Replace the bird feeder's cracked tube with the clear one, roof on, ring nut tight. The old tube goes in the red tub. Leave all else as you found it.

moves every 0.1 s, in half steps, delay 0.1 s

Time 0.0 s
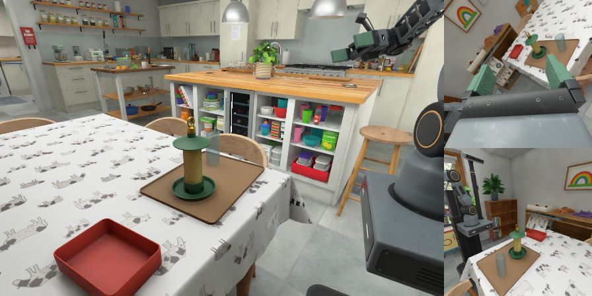C523 R594499447404514476484543589094e624459381

hold
R486504496498494498500
R467508487497488492500
R440516480496478483500
R419522471495468475500
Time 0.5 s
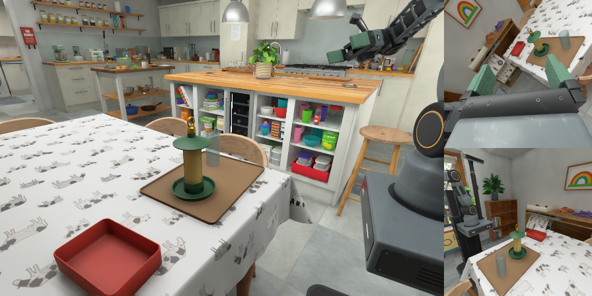C523 R587501444408520467479546586094e622459382

R407526469496462469500
R406528467499460464460
R406528467505460460460
R405528469511460461460
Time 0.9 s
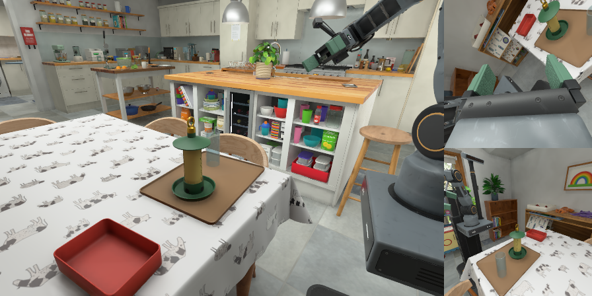C523 R566507437430542442467553578094e615460385

R405530471516464460500
R405530473520466460500
R405528473525470463461
R405528475531472464500
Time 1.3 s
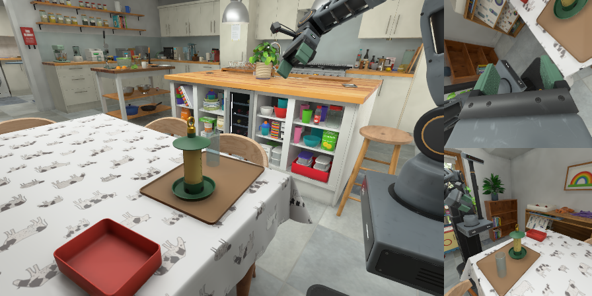C523 R545513430463567435462553576067e603463389

R404528477535476468500
R402530479536478473500
R402530479535482477500
R400528478537484481500
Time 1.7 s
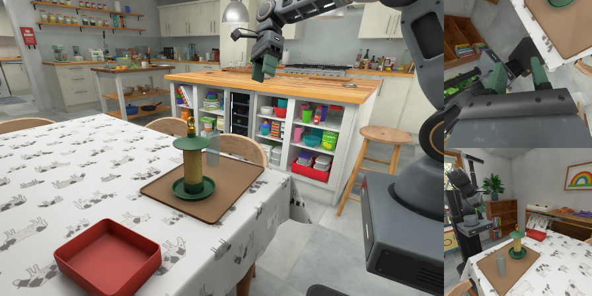C523 R524520425490587452459541582046e589468389

R400528480538486485500
R398528480540488491500
R397530482537490495500
R397530482534492499500
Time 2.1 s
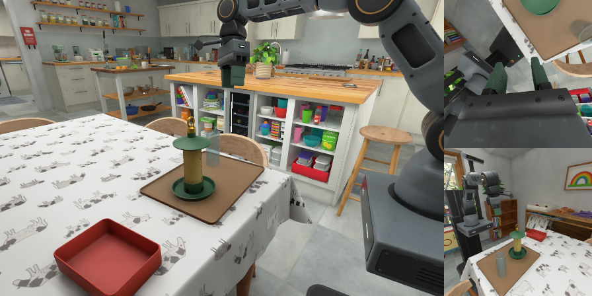C523 R502526421502598478453520586046e574477387

R401532483532494502500
R408534481527494506500
R429534486519496507500
R458534494512498504500
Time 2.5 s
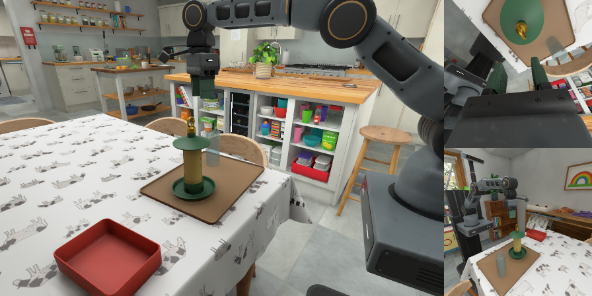C523 R483534416501600498449502586046e561488384

R484524500
hold
hold
hold
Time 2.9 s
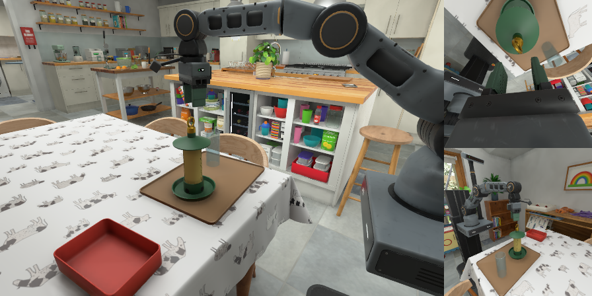C523 R480537416500600500449500586046e559490384

R498502500
R488516496500502500500
R479532491500504500500
R483548492500504500500
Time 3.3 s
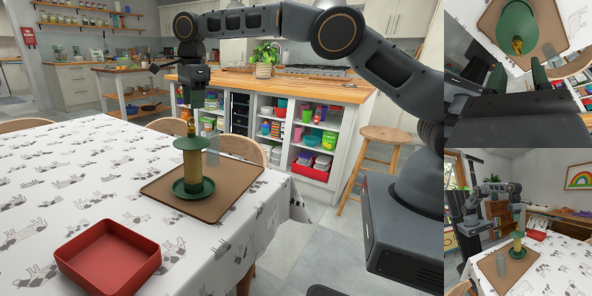C523 R478540415500600500450500587046e557492384

R494556497
R500554500
R500548500500500500467
R500540500
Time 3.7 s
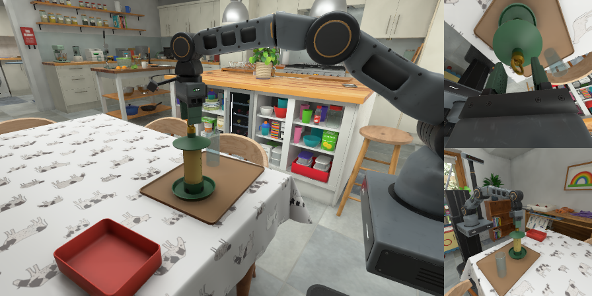C523 R477552415500600500451500587046e556494384

R500532500
R500518500
hold
hold
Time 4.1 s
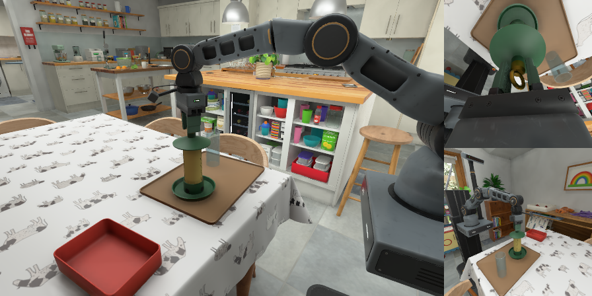C523 R477556415500600500451500587025e556494384

R500498500500500500490
R500498500500500500490
R500498500500500500490
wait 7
R500496500
hold
hold
R500498500500488500500
R500500500500474500500
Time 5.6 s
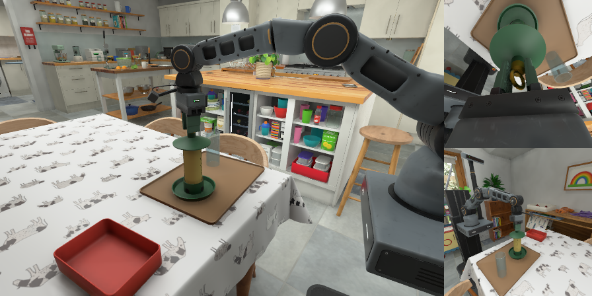C523 R477556415500600500450500587025e556494384

R500500500500460500500
R500500500500448500500
R500500500500432500500
R500500500500418500500
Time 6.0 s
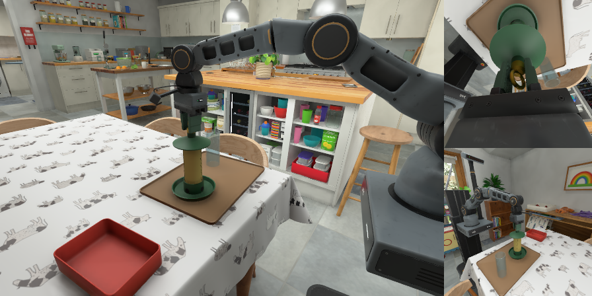C523 R477556415500600500425500566025e556494384

R500498500500406500500
R500496500502396500500
R500496500502392500500
R500496500502390500500
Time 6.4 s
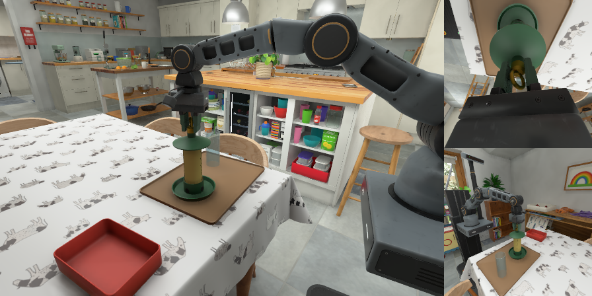C523 R477556415500600500400500499025e556494384

R500496500500390500500
R500496500502390500500
R500496500502390500500
R500496500502390498500
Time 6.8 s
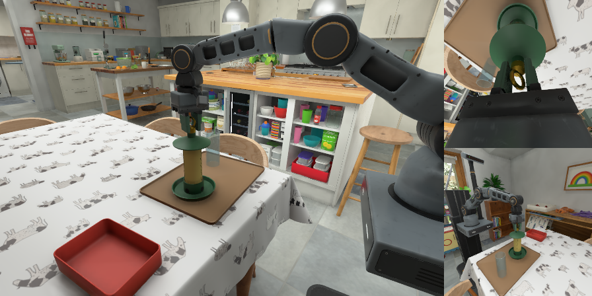C523 R477556415500600500433500426025e556494384

R502496500502390498500
R502496500502390500500
R502496500502390500500
R500496502502390498500
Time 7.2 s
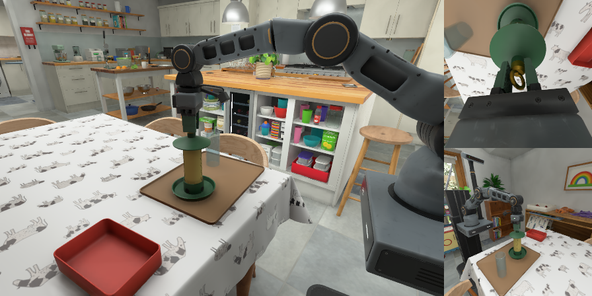C523 R477556415500600499509499400025e556494384

R500496502502390500500
R502496500502388500500
R500496500502388500500
R500496502502390500500
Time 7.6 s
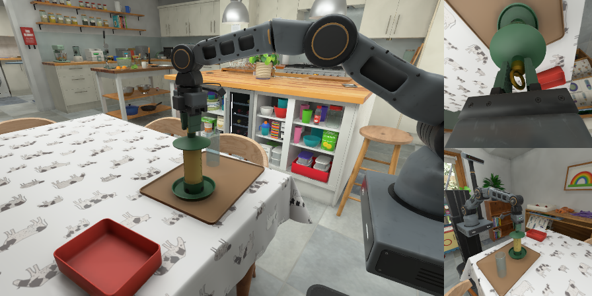C523 R477556415500600499580499440025e556495384

R500496502502390500500
R500496502502390502500
R500496500502390502500
R500496500502390502500
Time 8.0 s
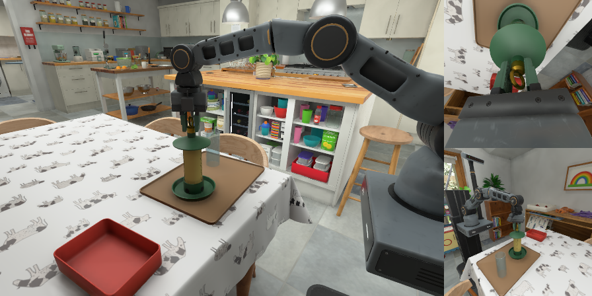C523 R477556415501600499598500518025e556495384

R500496502502390502500
R500496502502398500521
R500496502500436500500
R500496500500476500500
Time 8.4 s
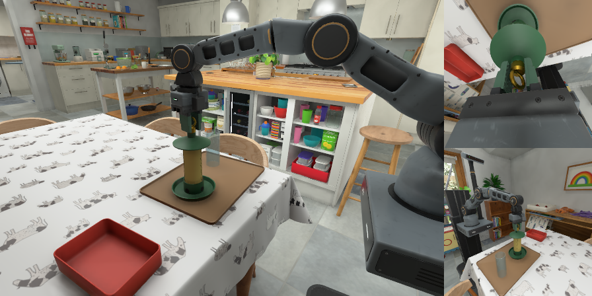C523 R477556415500600500558500581025e556495384

hold
hold
hold
hold
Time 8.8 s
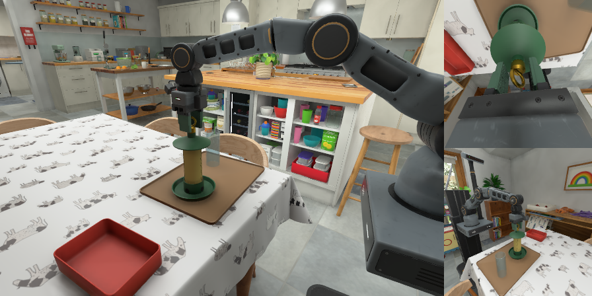C523 R477555415500600500554500584046e556494384

hold
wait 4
R500502500
hold
hold
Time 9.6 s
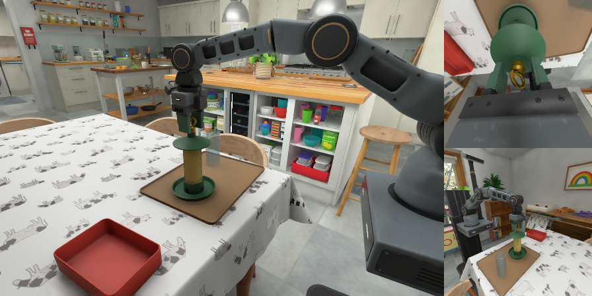C523 R477556415500600500555500584046e556494384

hold
R500500500500546502500
R500500500500594502500
R502498500500610500500
R500500500500610500500
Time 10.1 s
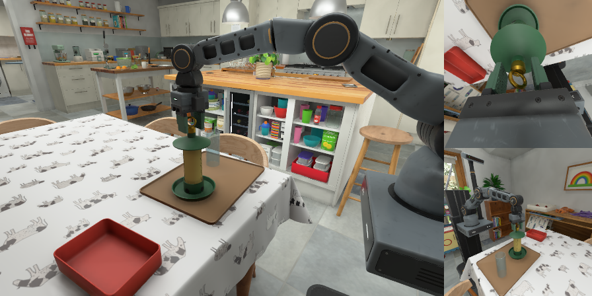C523 R477556415500600500585500552046e556494384

R500500500500612500500
R500500500498612500500
R500500502498610502500
R500500502500610500500
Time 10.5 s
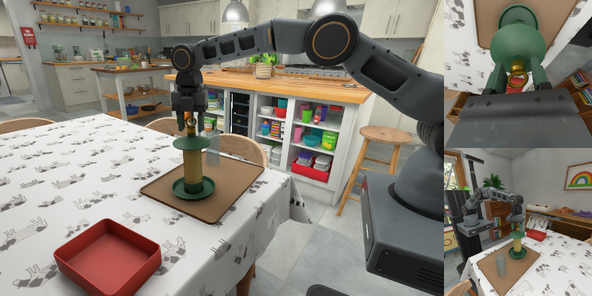C523 R477556415500600500596500471046e556494384

R500498500500612500500
R500500498500612500500
R500500500498610502500
R500500500498610502500
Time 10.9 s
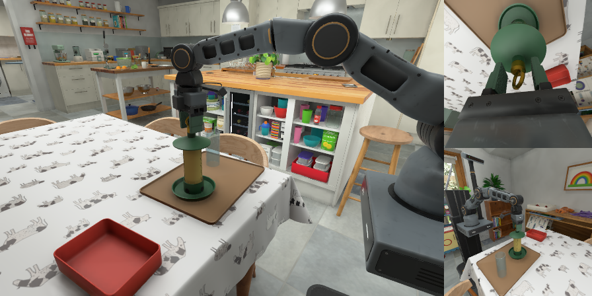C523 R477556415500600500543500410046e556494384

R500500500500612500500
R500500500500612500500
R500500500498610500500
R502500500498610500500
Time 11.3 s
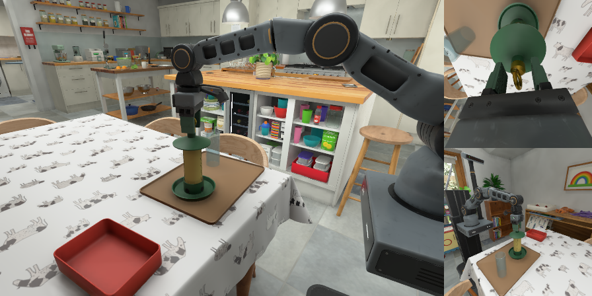C523 R477556415500600500461500408046e556494384

R500500500500612500500
R500500500500612500500
R500500500500610502500
R500500500500610502500
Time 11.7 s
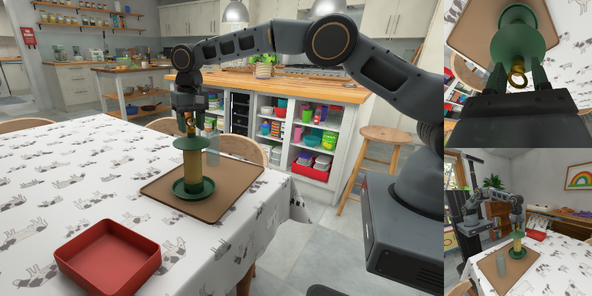C523 R477556415500600500406500467046e556494384

R500498500498612500500
R500500500498612500500
R500500500500610500500
R500500500500610502500
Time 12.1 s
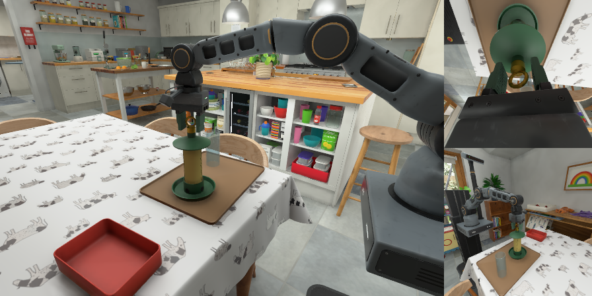C523 R477556415500600500412500548046e556494384

R500500500500612502500
R500500502500612500467
R500498500500610500500
R500500500500602500500
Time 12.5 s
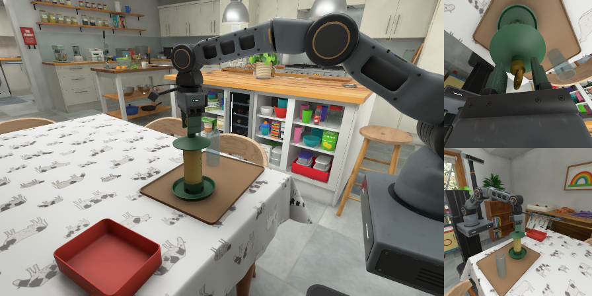C523 R477556415500600500477500597046e556494384

R500500500500564500500
R500500500500524500500
hold
R500500500500500500490
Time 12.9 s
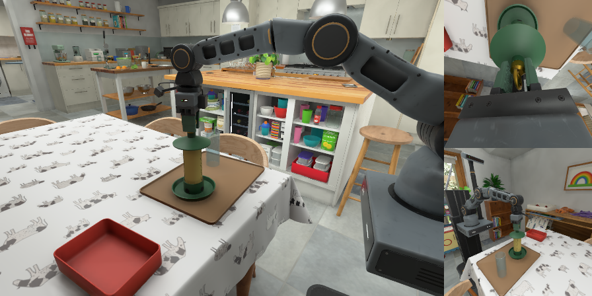C523 R477556415500600500516500599025e556494384

R500500500500498500490
R500500500500492500500
R500500500500454500500
R500500500500412500500
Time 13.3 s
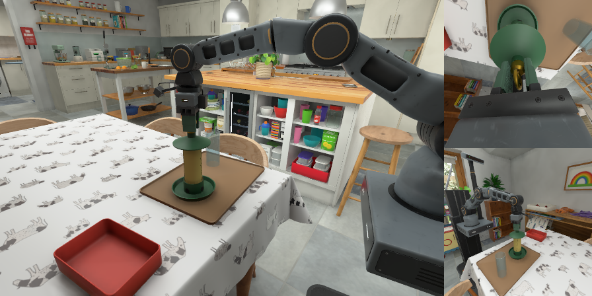C523 R477556415500600500502500600024e556494384

R500500500500392500500
R500500500500388500500
R500500500500388500500
R500500500500390500500
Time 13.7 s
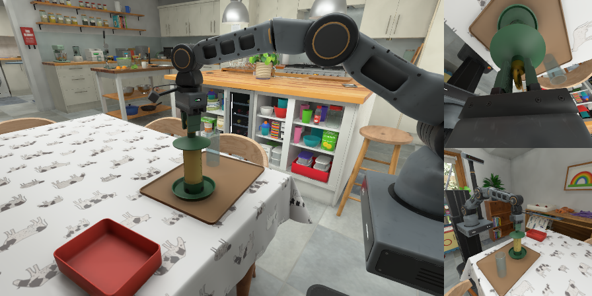C523 R477556415500600500428500569024e556494384

R500500500502390500500
R500500500502388500500
R500500500502388498500
R500500500502390500500
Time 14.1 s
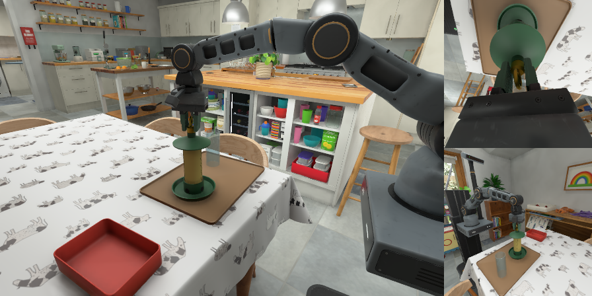C523 R477556415500600500400500492024e556494384

R500500500500390500500
R500500500500388498500
R500500500502388500500
R502500500502390500500
